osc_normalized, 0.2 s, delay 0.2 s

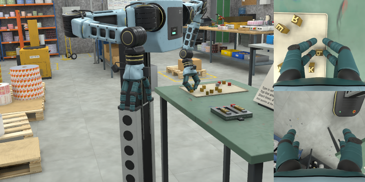R 150 -481 1071, 0 0 -100, 0 100 0, 112, tips 19 -66 131, 19 66 131, -19 66 131, -19 -66 131. L 63 420 896, 29 -31 -91, -73 -69 0, 12, tips 19 15 131, 19 -13 131, -19 -18 132, -19 17 132. Base. Camera 627 -1361 1369, -46 85 -25, 88 46 -4

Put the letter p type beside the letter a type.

[0.000, 0.000, 0.000, 0.000, 0.000, 0.000, -1.00, 0.000, 0.000, 0.000, 0.000, 0.000, 0.000, 0.000, 0.000, 0.000, 0.000, 0.000, 0.000, -0.002, 0.001, 0.038, 0.000, 0.000, 0.000, 0.73, 0.000, 0.000, 0.000, 0.000, 0.000, 0.000, 0.000, 0.008, -0.001, 0.000, 0.000, 0.000, 0.000, 0.000, 0.000]
